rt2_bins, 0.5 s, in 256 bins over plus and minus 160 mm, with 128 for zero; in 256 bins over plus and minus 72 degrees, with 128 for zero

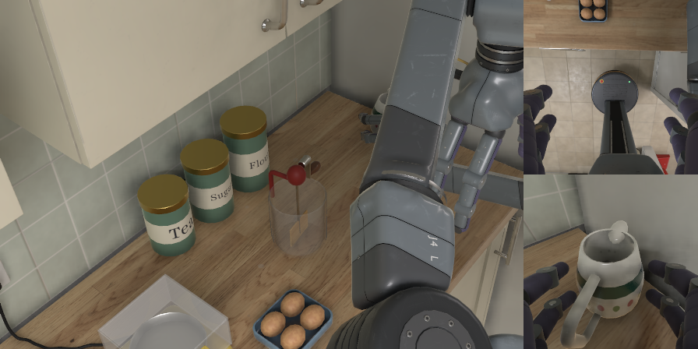R 875 -443 50, 66 -56 -50, -64 -77 0, 105, tips 22 -65 176, 22 59 176, -22 59 176, -22 -59 176. L 431 63 473, 0 0 -100, 0 -100 0, 151, tips 22 88 176, 22 -88 176, -22 -88 176, -22 88 176. Camera 169 735 1093, 53 -53 -66, -75 -66 -7

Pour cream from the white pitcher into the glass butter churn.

0 131 126 125 128 128 128 80 128 131 128 128 130 128 128 130 128 128 126 128 128 128 128 128 128 128 0 128 128 128 128 128 128 128 128 128 128 128 128
